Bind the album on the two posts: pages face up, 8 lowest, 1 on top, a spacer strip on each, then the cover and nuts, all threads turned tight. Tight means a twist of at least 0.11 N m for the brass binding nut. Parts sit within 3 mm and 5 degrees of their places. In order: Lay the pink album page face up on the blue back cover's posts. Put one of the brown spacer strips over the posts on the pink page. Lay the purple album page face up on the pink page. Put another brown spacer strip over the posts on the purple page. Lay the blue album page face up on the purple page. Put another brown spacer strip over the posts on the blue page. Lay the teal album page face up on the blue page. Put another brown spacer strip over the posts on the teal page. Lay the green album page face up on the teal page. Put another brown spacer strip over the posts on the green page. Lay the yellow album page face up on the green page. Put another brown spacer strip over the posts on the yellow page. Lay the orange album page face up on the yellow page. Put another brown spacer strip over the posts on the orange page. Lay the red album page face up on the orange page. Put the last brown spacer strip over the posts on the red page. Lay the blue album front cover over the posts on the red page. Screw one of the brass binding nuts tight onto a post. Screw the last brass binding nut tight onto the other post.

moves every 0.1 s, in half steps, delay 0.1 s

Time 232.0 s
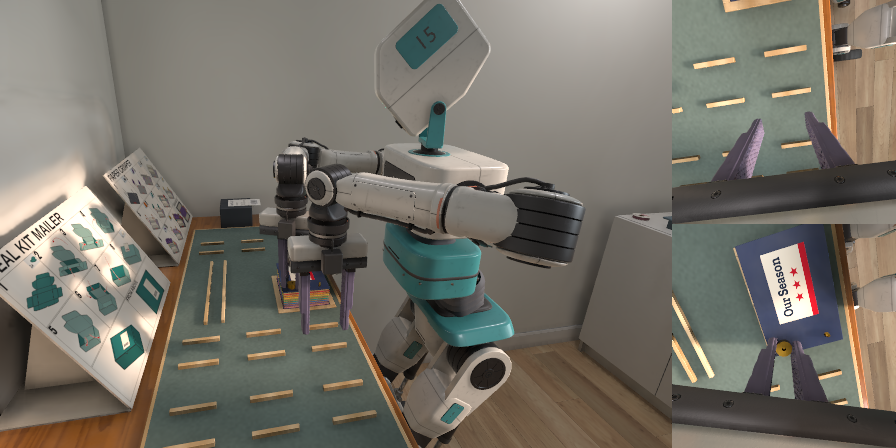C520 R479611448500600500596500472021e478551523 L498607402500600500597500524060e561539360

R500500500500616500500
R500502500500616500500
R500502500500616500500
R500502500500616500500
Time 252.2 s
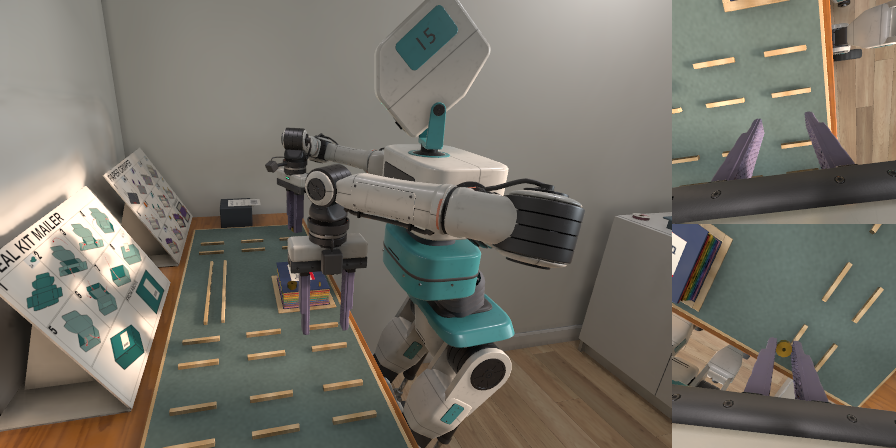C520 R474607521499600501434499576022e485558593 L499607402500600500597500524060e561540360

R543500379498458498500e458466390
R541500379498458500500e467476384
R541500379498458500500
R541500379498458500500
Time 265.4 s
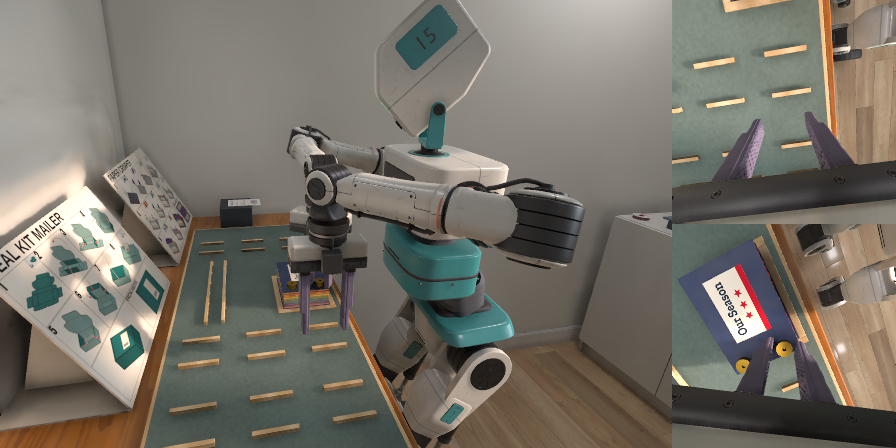C520 R494612452500600500594500467031e479543525 L499607402500600500597500524060e561540360

R500500500500384500500
R500500500500386500500
R500500500500386500500
R500500500500384500500
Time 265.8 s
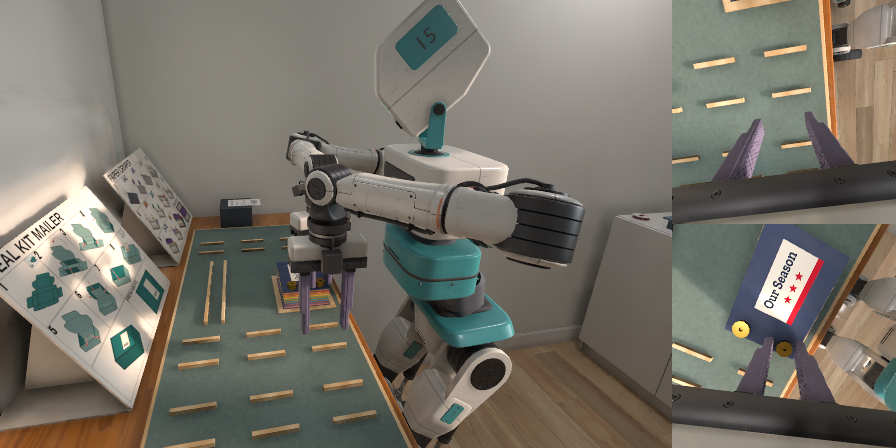C520 R494612452500600500579500561031e478547525 L499607402500600500597500524060e561540360

R500500500500384500500
R500500500500384500500
R500500500500384500500
R500500500500386500500
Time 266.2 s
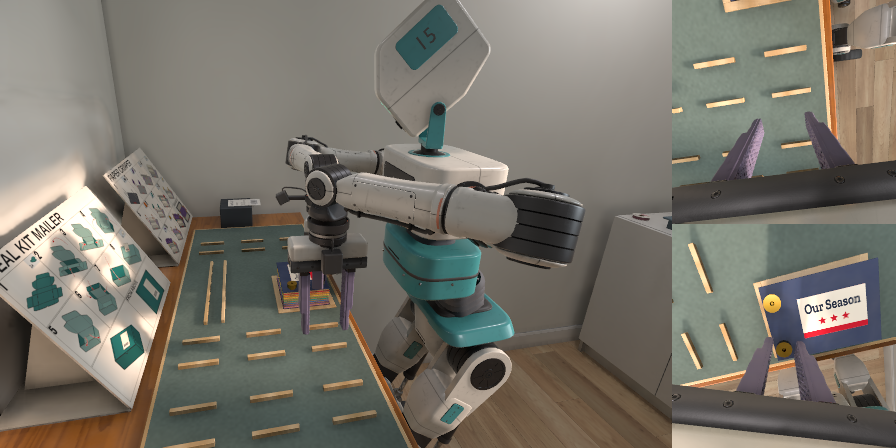C520 R494611452500600500503500600031e478550525 L499607402500600500597500524060e561540360

R500500500502386500500
R500500500502384500500
R500500500500386500481
R500500500500396500500
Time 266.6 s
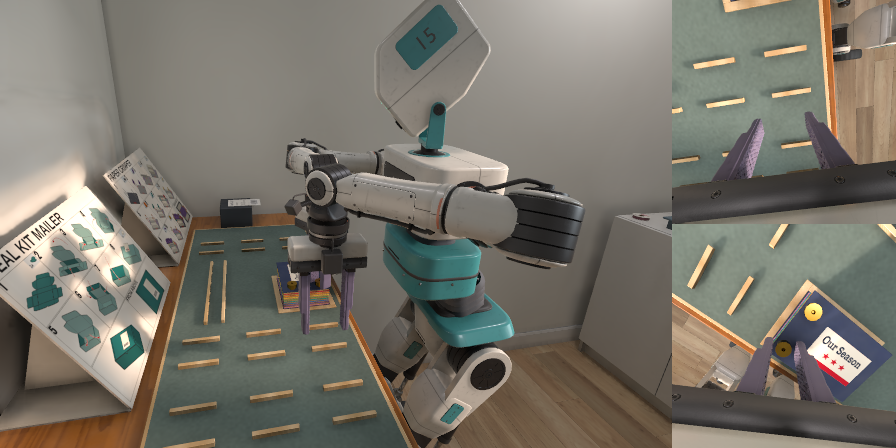C520 R494611452500600500425500566031e477552525 L499607402500600500597500524060e561540360

R500500500500414500500
R500500500500450500500
hold
R498500500500498500500
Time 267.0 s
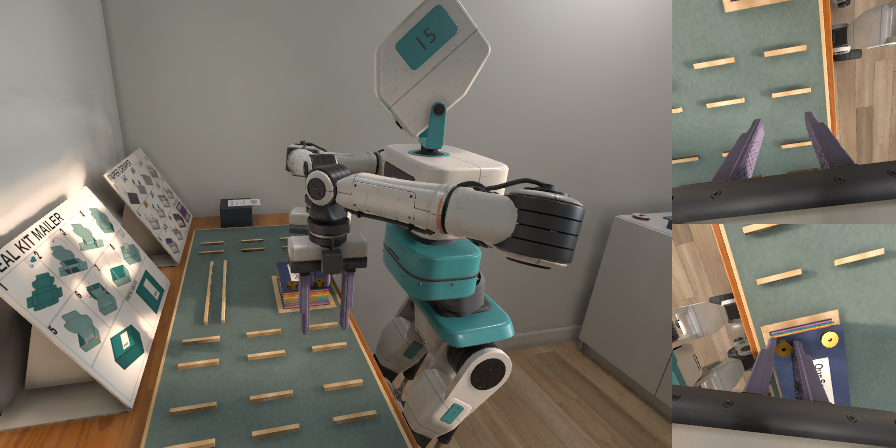C520 R494611452500600500401500510022e477554525 L499607402499600500597500524060e561540360

hold
hold
hold
R498500500500536502500
R498500500500576502500
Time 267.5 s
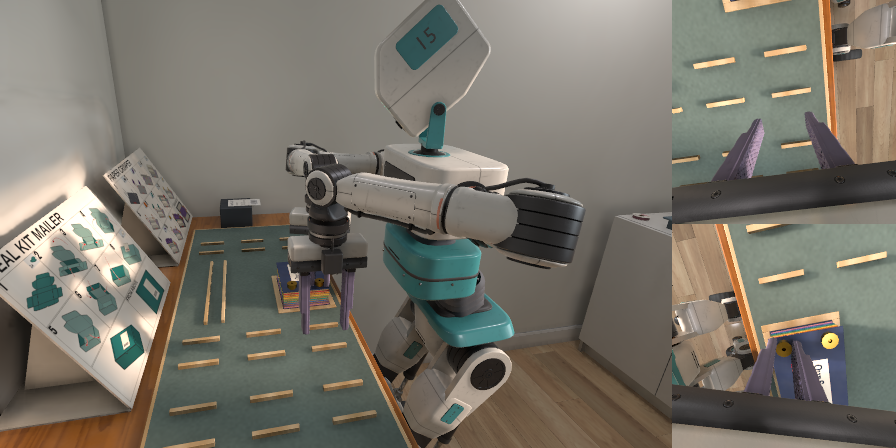C520 R494611452500600500400500509022e477554525 L499607402499600500597500524060e561540360

R498500500500598500500
R498500500500610500500
R500500500500614500500e502482502
R500500500500616500500
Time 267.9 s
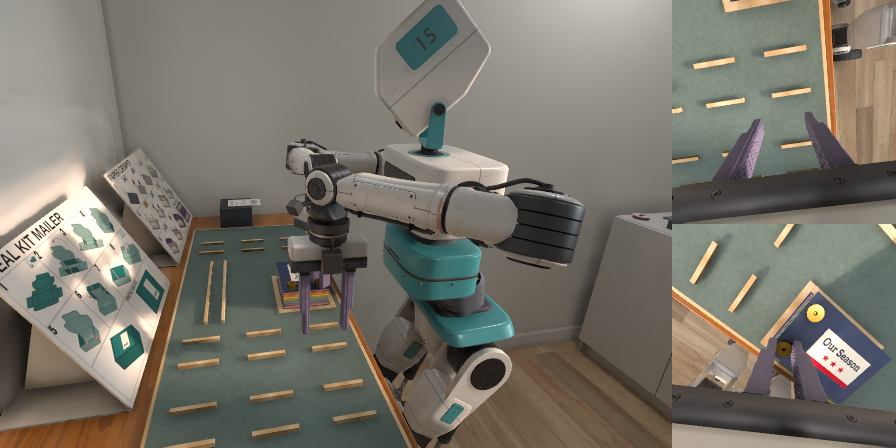C520 R494611452500600500438500578022e477553525 L499607402499600500597500524060e561540360

R500500500500616500500
R500500500500616500500
R500500500500616500500
R500500500500614500500
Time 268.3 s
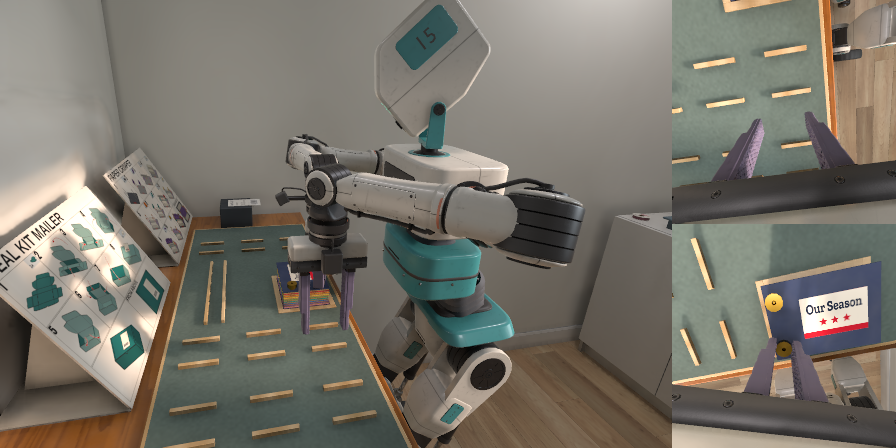C520 R494611452500600500521500598022e478549525 L499607402500600500597500524060e561540360

R500500500500614500500
R500500500500616500500
R500500500500616500500
R498500500500610500500
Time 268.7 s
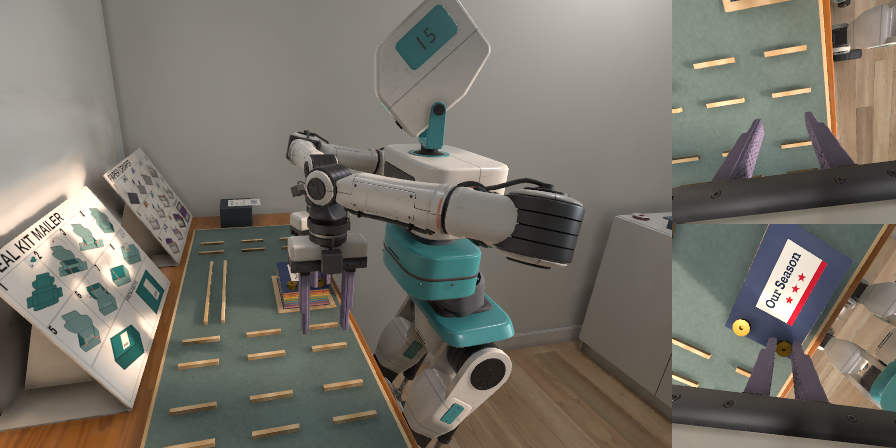C520 R494612452500600500589500546022e478546526 L499607402500600500597500524060e561540360

R498500500500584500500
R498500500500554500500
R498500500500540500500
R498502500500538500500
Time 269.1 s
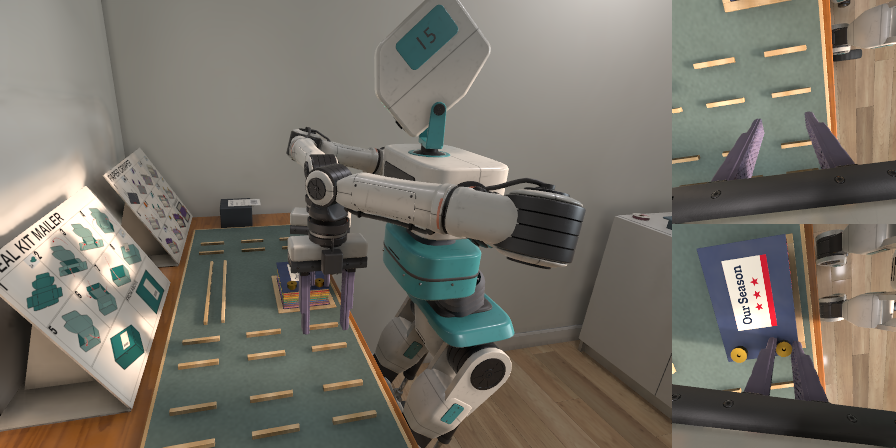C520 R494611452500600500600500491022e479544526 L499607402499600500597500524060e561540360

R498502500500538500500
R498500500500544500500
R498500500500572500500
R498502500500600500500
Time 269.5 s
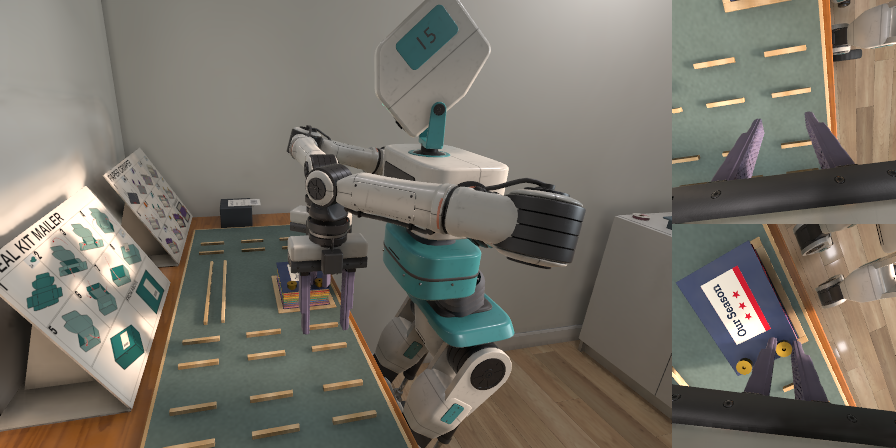C520 R494612452500600500593500464022e479543526 L499607402499600500597500524060e561540360

R498502500500612500500
R498502500500614500500
R498502500500616500500
R498502500500616500500
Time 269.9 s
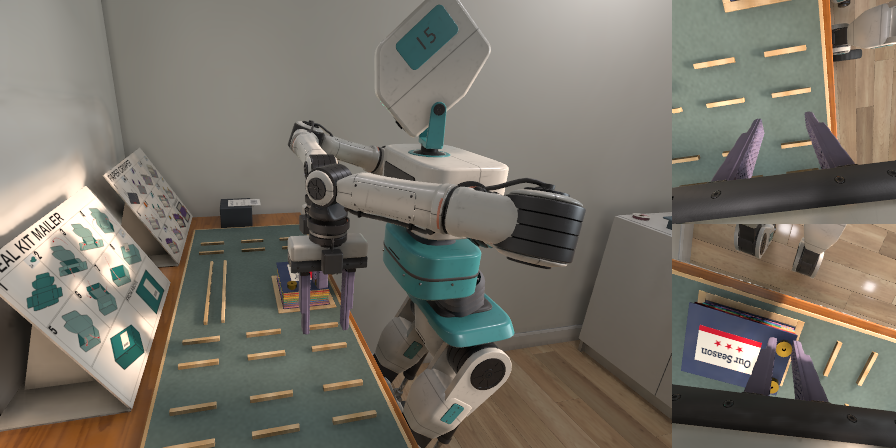C520 R494612452500600500528500404022e480539526 L499607402499600500597500524060e561540360

R498502500500616500500e510472498
R498502500500614500510
R498502500502604500509
R498502500502580500500
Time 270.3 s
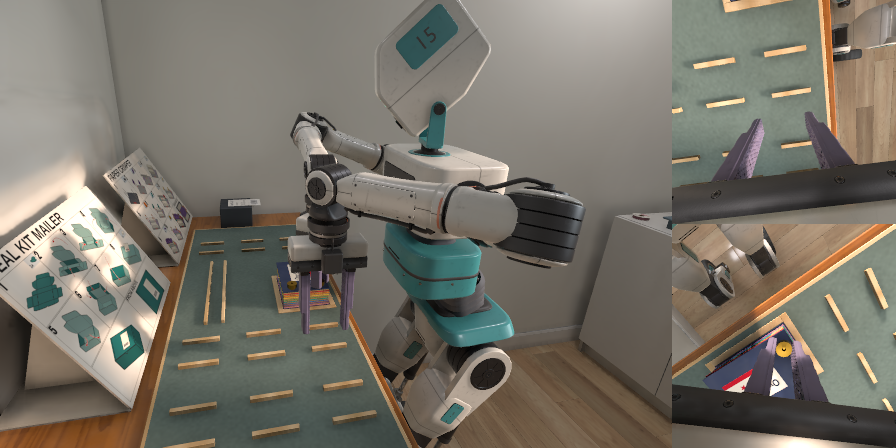C520 R494612452501600499445500416022e482534526 L499607402499600500597500524060e561539360

R498500500500516502500
R500500500500450500500
R502500500500412500500
R502500500500398500500
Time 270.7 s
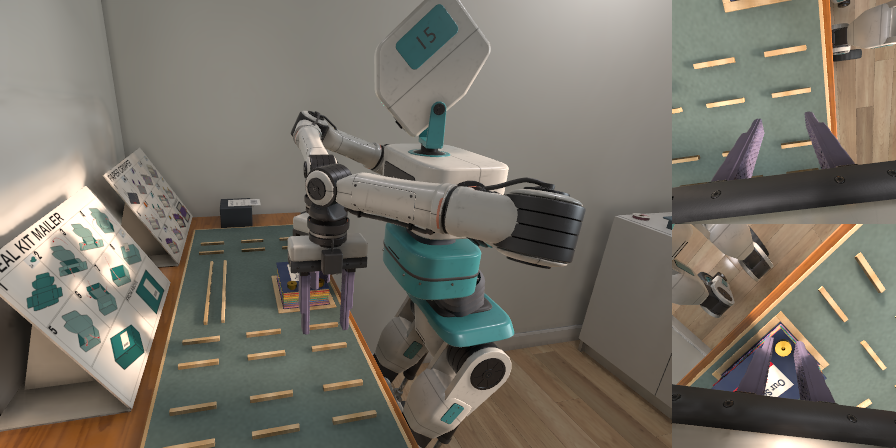C520 R494612452500600500448500415031e483533526 L499607402500600500597500524060e561539360

R500500500500394500500
R500500500500392500500
R500500500500392500500
R500500500500394500500
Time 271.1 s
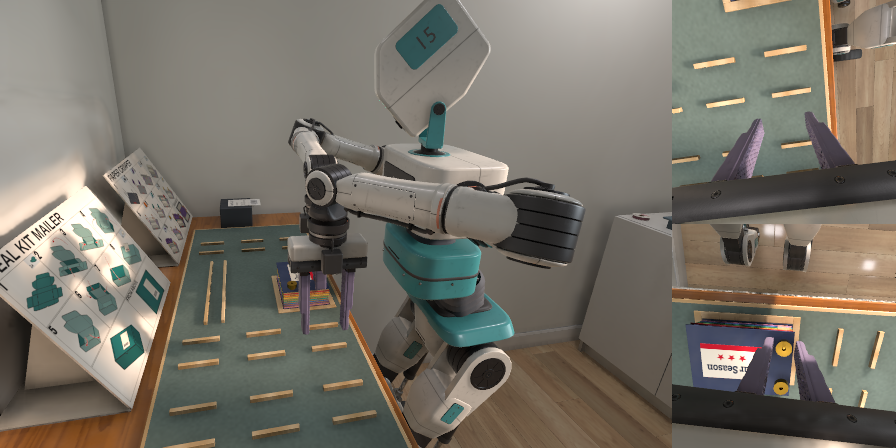C520 R494612452500600500526500404031e480538526 L498607402500600500597500524060e561539360

R500500500500394500500
R500500500500392500500
R500500500500392500500
R500500500500392500500
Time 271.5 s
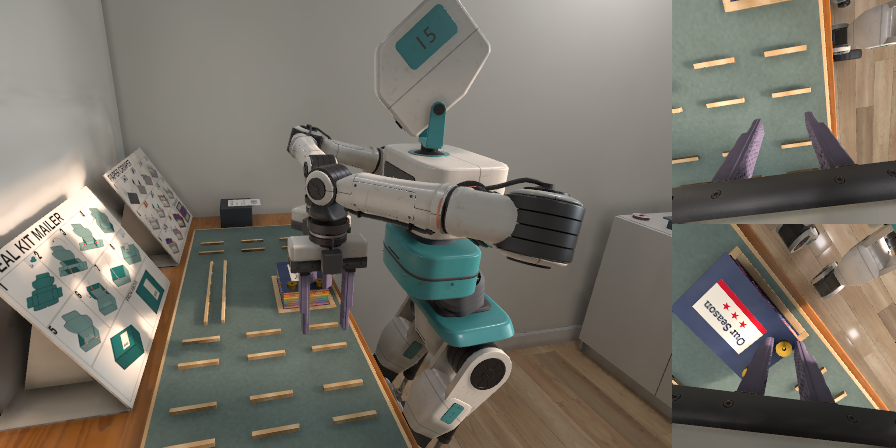C520 R494612452500600500589500454031e479542525 L499607402499600500597500524060e561539360

R500500500500392500500
R500500500500394500500
R500500500500394500500
R500500500500392500500
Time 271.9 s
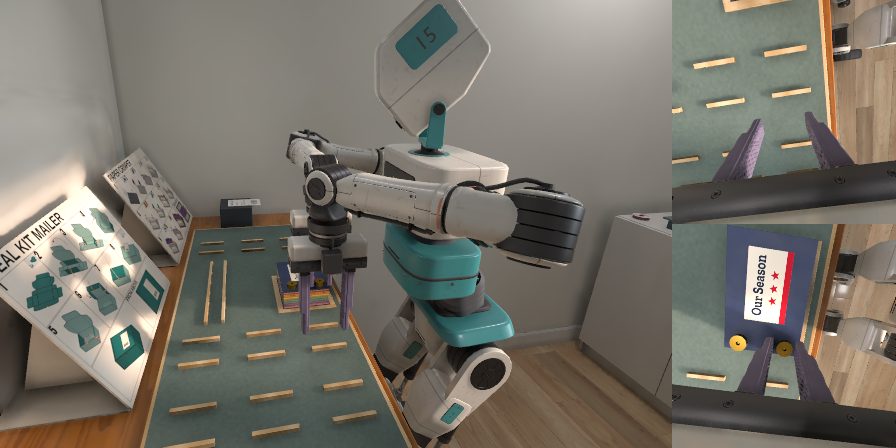C520 R494612452500600500594500533031e478546525 L499607402500600500597500524060e561539360

R500500500500392500500
R500500500500392500500
R500500500500392500500
R500500500500392500500
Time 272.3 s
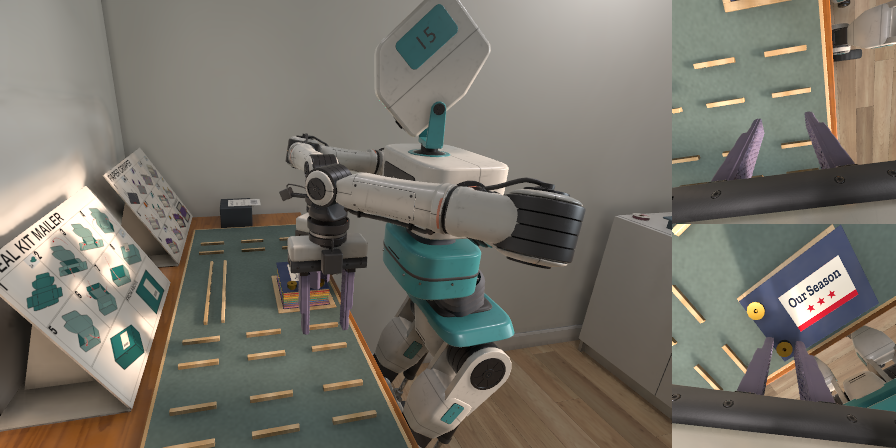C520 R494611452500600500540500592031e478549525 L499607402500600500597500524060e561539360

R500500500500394500500
R500500500500394500500
R500500500502392500500
R500500500502394500481
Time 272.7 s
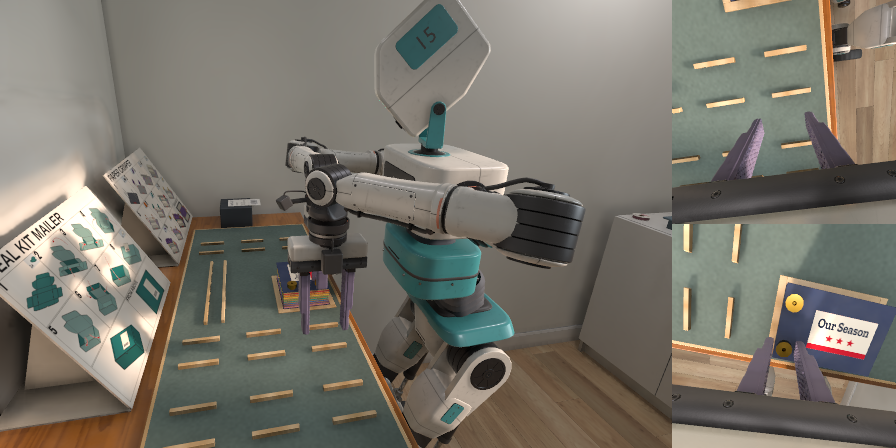C520 R494611452500600500460500592031e477551525 L499607402500600500597500524060e561539360

R500500500500404500500
R500500500500420500500
R500500500500452500500
hold
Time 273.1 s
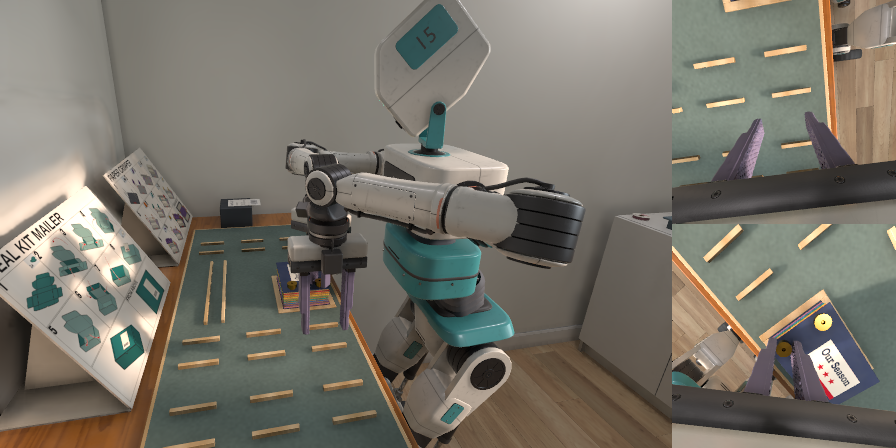C520 R494611452500600500412500548022e477553525 L499607402500600500597500524060e561539360

hold
hold
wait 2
R500500500500534500500
R500500500500570500500
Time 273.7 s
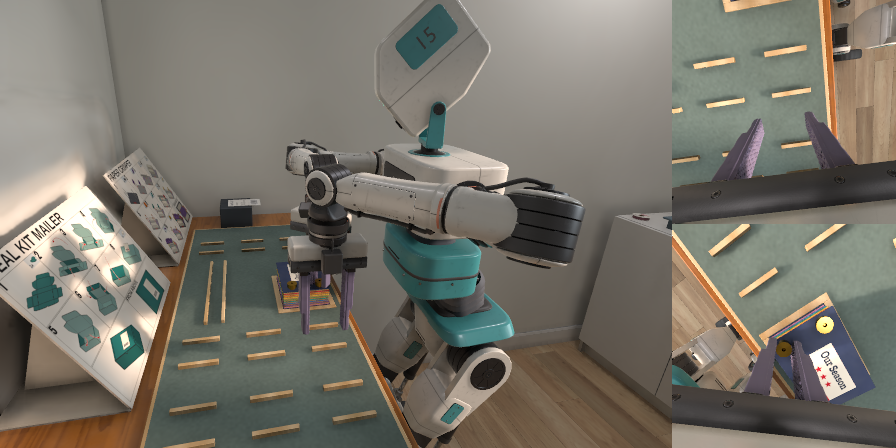C520 R494611452500600500411500545022e477553525 L499607402500600500597500524060e561539360

R500500500500592500500
R500500500500602500500
R500500500500606500500
R500500500500608500500
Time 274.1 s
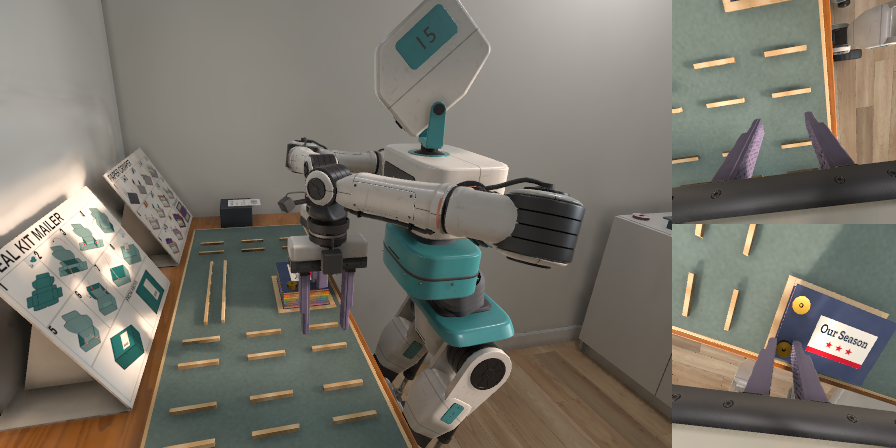C520 R494611452500600500466500594022e477552525 L499607402500600500597500524060e561539360

R500500500500608500500
R500500500500608500500e502484502
R500500500500608500500
R500500498500606500500
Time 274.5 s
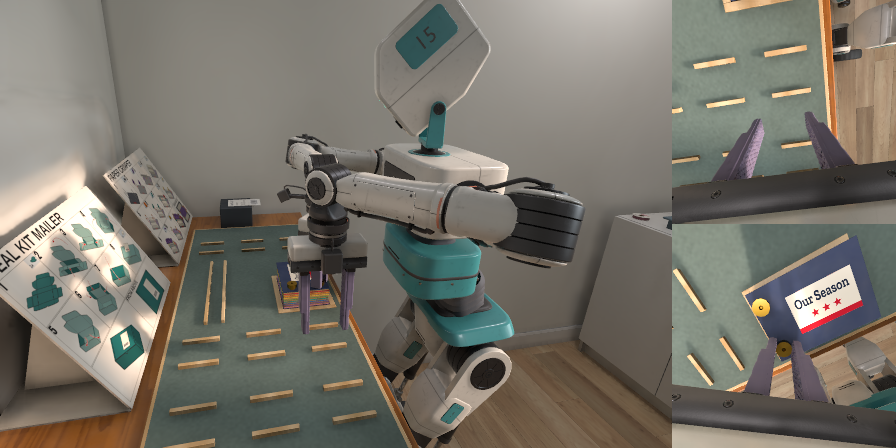C520 R494612452500600500546500589022e478549525 L498607402499600500597500524060e561539360

R500500498500606500500
R500500498500608500500
R500500498500608500500
R500500498500608500500
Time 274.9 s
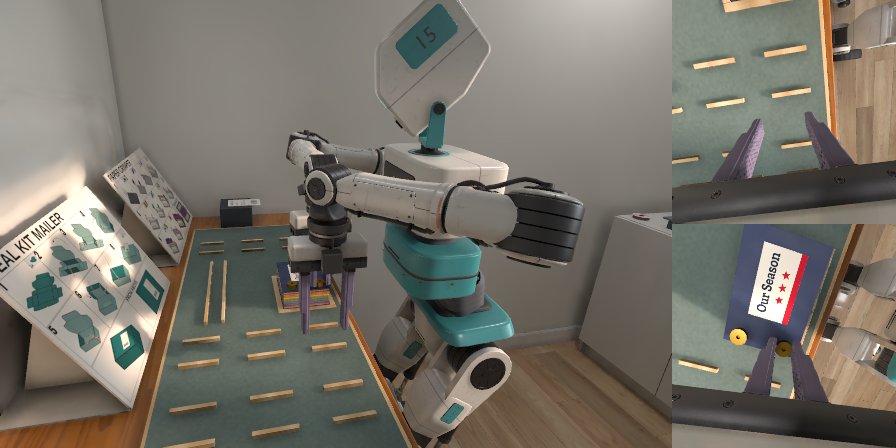C520 R494612452500600500593500537022e478546525 L499607402500600500597500524060e561539360

R498500498500608500500
R498500500500604500500
R498500502500578500500
R500500502500550502500
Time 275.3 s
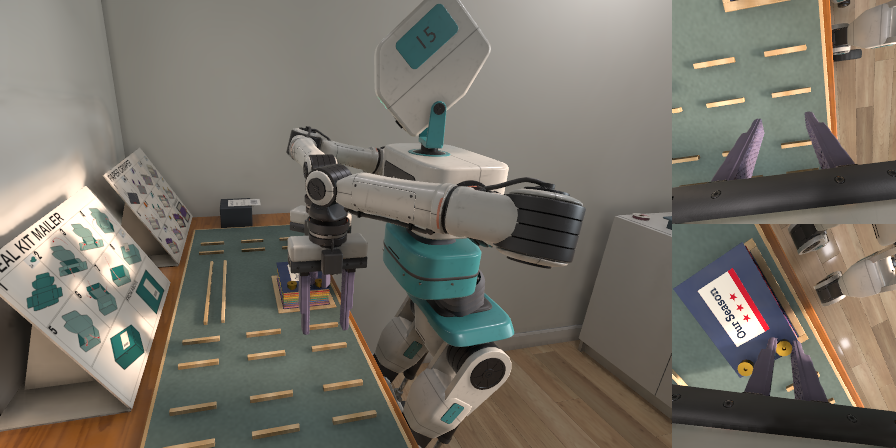C520 R494612452501600500588500452021e479544525 L499607402500600500597500524060e561539360

R500500500500540502500
R500500500500484498500
R500500500500468498500
hold
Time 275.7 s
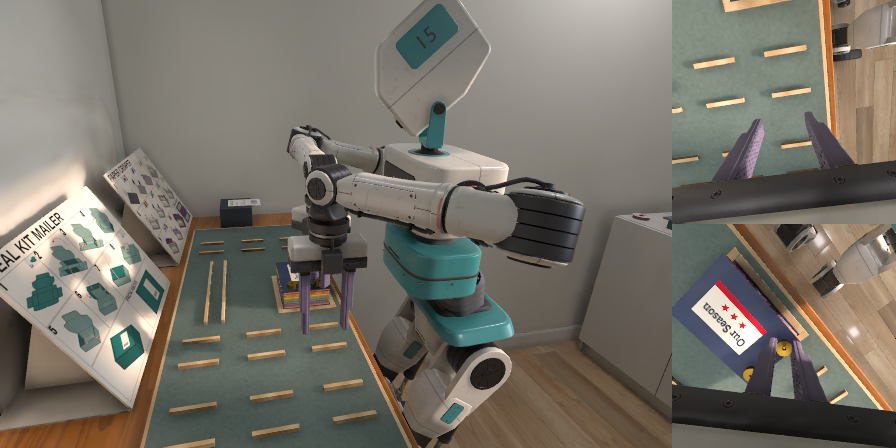C520 R494612452501600500584499446021e479543526 L499607402499600500597500524060e561539360

hold
hold
R500500500500514500500
R500500500500530500500
R500500500500536500500
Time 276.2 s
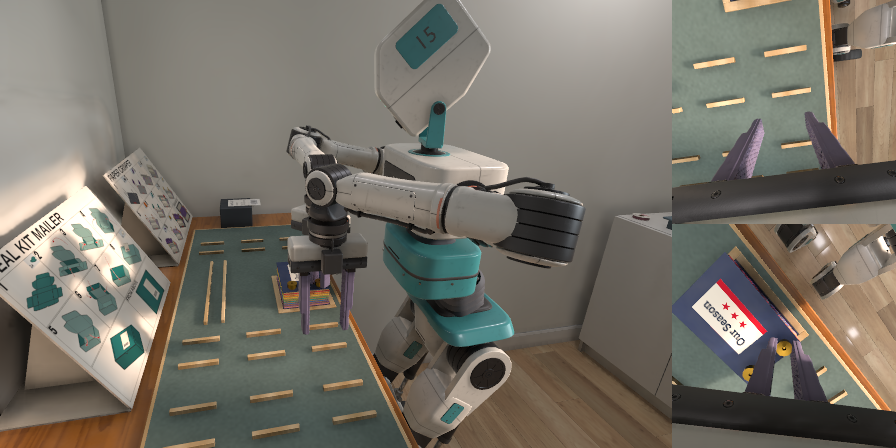C520 R494612452501600500581499441021e479543526 L498607402500600500597500524060e561539360

R500500500500536500500
R500500500500524500500
hold
hold
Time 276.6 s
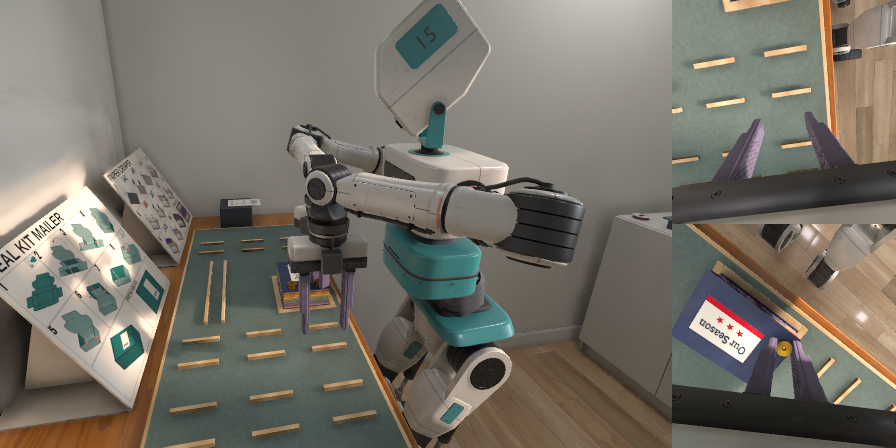C520 R494612452501600500568500427021e479542526 L499607402500600500597500524060e561539360

R500500500500518500500
R500500500500534500500
R500500500500538500500
R500500500500536500500
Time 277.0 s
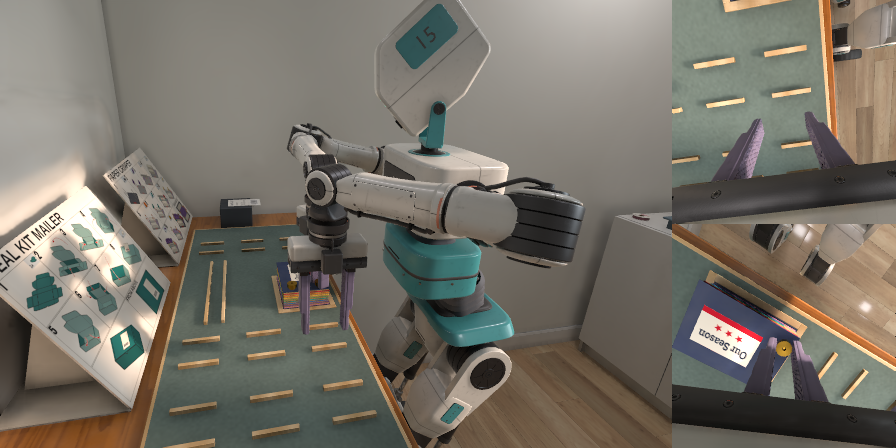C520 R494612452501600500556500417022e479541526 L499607402500600500597500524060e561539360

R500500500500522500500
R500500500500508500500
hold
hold
R500500500500502500513
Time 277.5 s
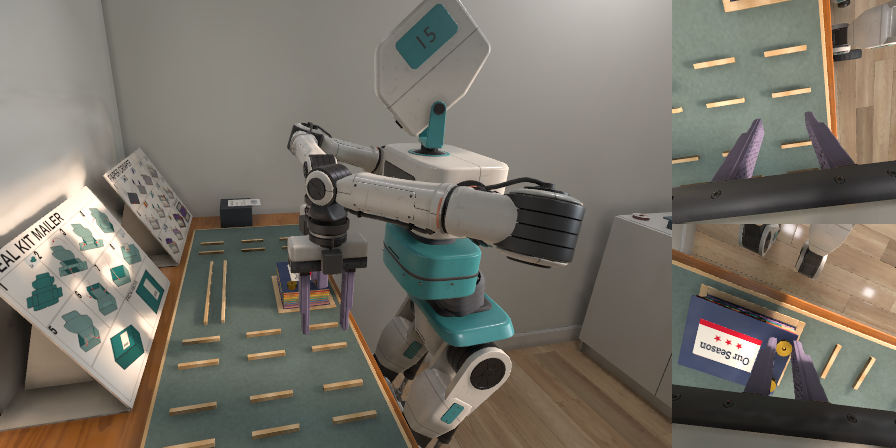C520 R494612452500600500545500410022e479541526 L499607402500600500597500524060e561539360

hold
hold
hold
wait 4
R500496500 L500496500
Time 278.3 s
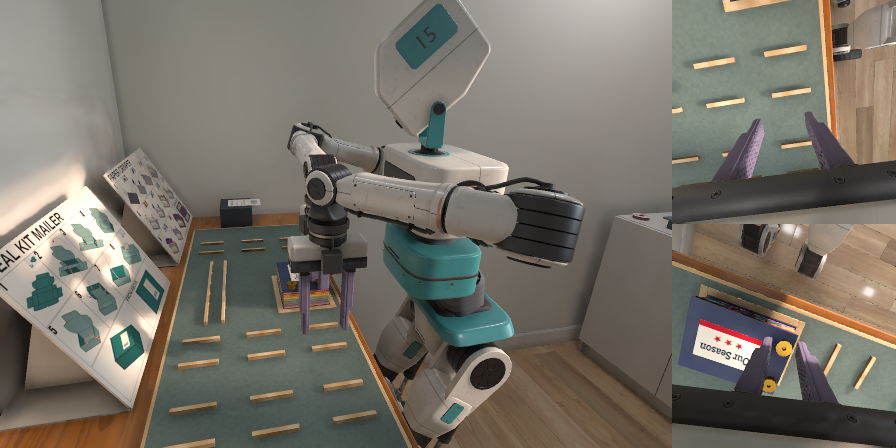C520 R494612452500600500544500410035e479541526 L499607402500600500597500524060e561539360

R500490500 L500492500
R500480500 L500480500
R500468502500500500535 L500468498500500500510
R497460510 L503460490
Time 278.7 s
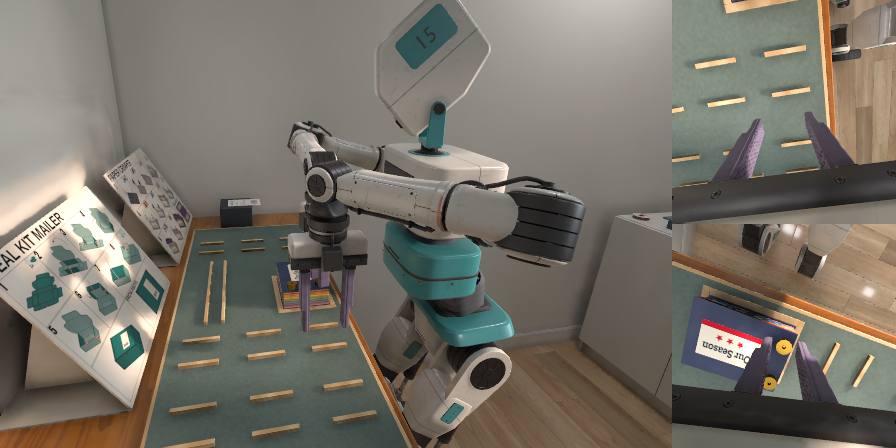C520 R494610452500600500544500410035e480539526 L499606402500600500597500524060e561539360

R494456523 L505456479
R489456545 L511454455
R484456566 L516456434
R480456578 L520456420
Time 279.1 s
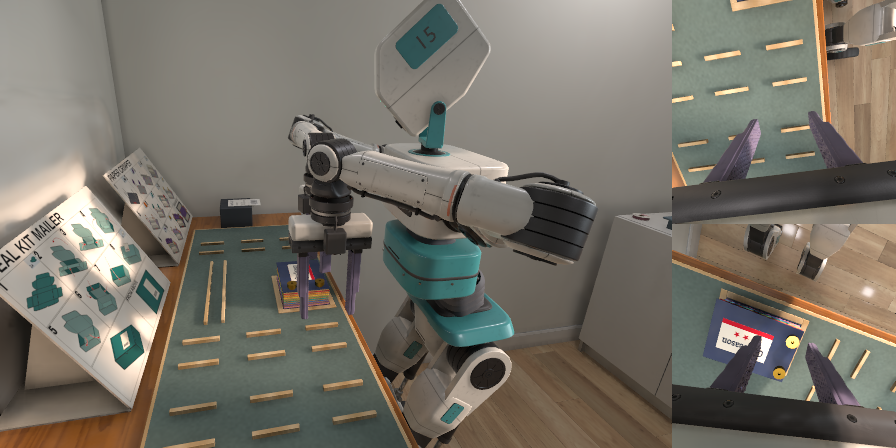C520 R492600458500600500544500410070e479535532 L500595397499600500597500524070e565539360

R479456584 L523456417
R480458576 L520458422
R484464564 L516464436e518500499
R489476543 L511476457
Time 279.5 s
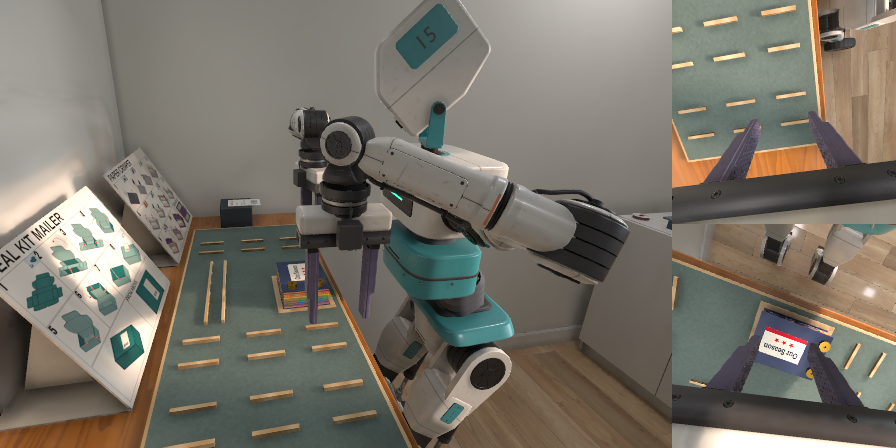C520 R488590475500600499544499410070e478532550 L504585379499600501597500524070e573543358

R495488521 L505488479
R497496508502500500500 L502496490
hold
hold
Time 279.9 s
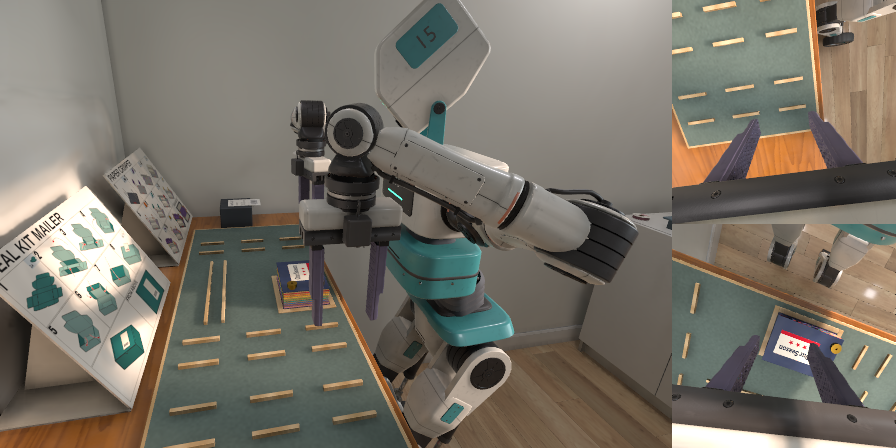C520 R487587481500600500544499410070e479531555 L506582373500600501597500524070e574543358

hold
hold
hold
hold
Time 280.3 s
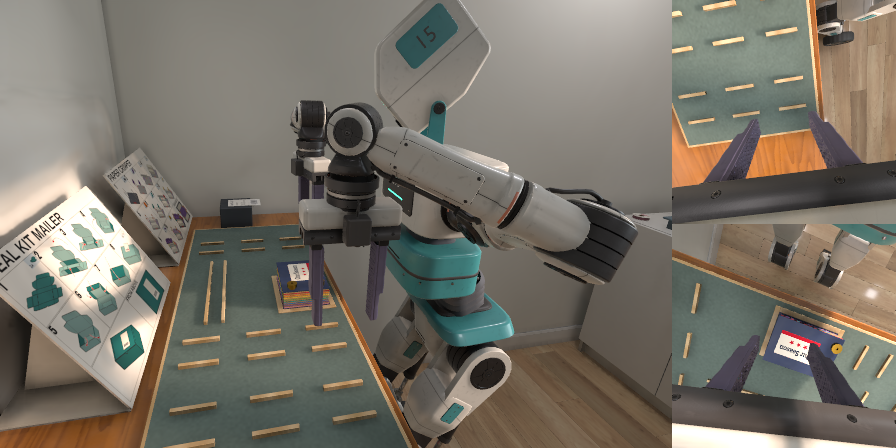C520 R486587481500600500544500410070e479531555 L506582373500600500597500524070e574542358

hold
hold
hold
hold
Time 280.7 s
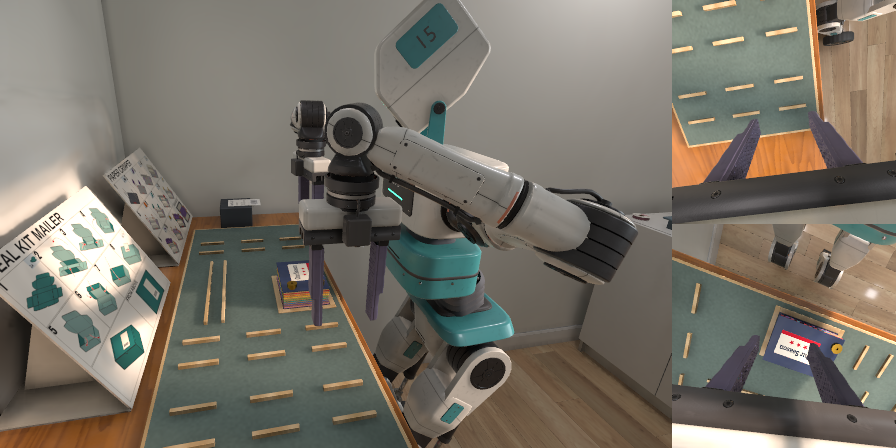C520 R486587481500600500544500410070e479531555 L506582373500600500597500524070e574542358

hold
hold
hold
hold
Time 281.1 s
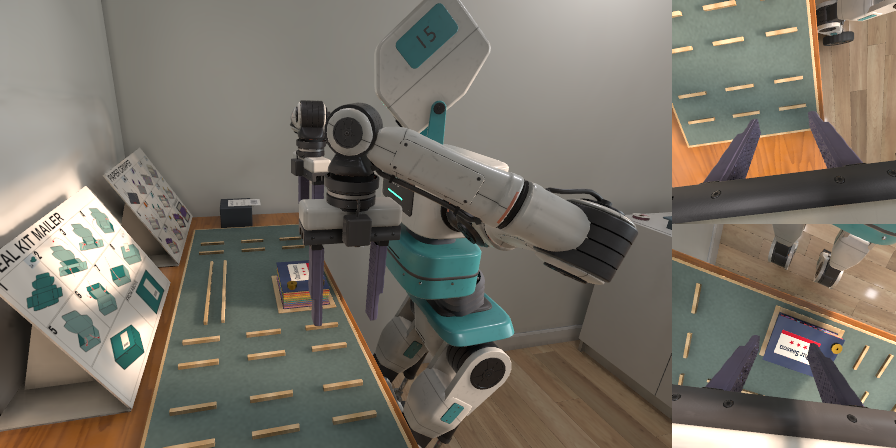C520 R486587481500600500544500410070e479531555 L506582373500600500597500524070e574542358

done
